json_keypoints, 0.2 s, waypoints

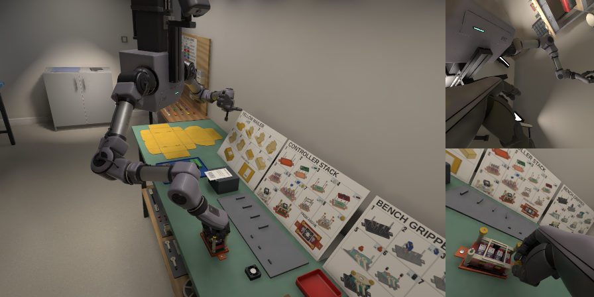R 504 -488 88, -1 0 -100, 89 46 -1, 7, tips 15 38 123, 22 59 124, 5 60 124, -11 40 61, -27 38 55. L 358 107 349, 74 -64 18, 66 65 -39, 96, tips 15 12 123, 26 -105 124, 5 -106 125, -16 -106 122, -40 -102 103. Base. Camera 694 -1106 727, -26 86 -44, 95 32 7
{"right": {"points": [505.3, -487.8, 207.9, 492.3, -493.7, 88.0, 516.1, -481.4, 87.8], "thumb": [15.5, 37.7, 123.2], "index": [21.6, 59.2, 123.7], "middle": [5.0, 60.0, 124.5], "ring": [-11.4, 40.3, 60.8], "little": [-27.2, 37.7, 55.2]}, "left": {"points": [269.0, 184.3, 326.8, 396.2, 144.7, 326.1, 320.3, 69.6, 371.3], "thumb": [15.1, 12.0, 123.1], "index": [25.9, -105.5, 124.4], "middle": [5.0, -106.2, 125.3], "ring": [-16.1, -106.3, 121.7], "little": [-39.7, -102.1, 103.2]}, "base": [0.0, 0.0, 0.000]}

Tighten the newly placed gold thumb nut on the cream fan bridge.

{"right": {"points": [506.3, -486.5, 209.0, 496.5, -488.5, 89.0, 516.3, -485.4, 89.0], "thumb": [18.1, 62.3, 112.3], "index": [20.6, 51.1, 120.7], "middle": [5.0, 47.6, 118.5], "ring": [-11.4, 40.3, 58.2], "little": [-27.1, 38.2, 53.2]}, "left": {"points": [269.4, 184.4, 326.9, 396.6, 144.9, 326.2, 320.6, 69.7, 371.4], "thumb": [15.0, 12.0, 123.1], "index": [25.9, -105.4, 124.4]}, "base": [0.1, -0.1, 0.000]}
